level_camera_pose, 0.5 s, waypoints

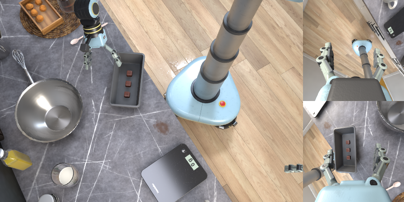R -176 1025 505, 17 84 -52, -97 24 7, 102. L 460 875 84, 0 100 0, -97 0 24, 104. Camera 2103, 1 94 33, 100 -1 0
R456756376517584448403524507102 L615719271500600500403500524104

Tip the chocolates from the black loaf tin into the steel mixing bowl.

R464790372517584448403524508044
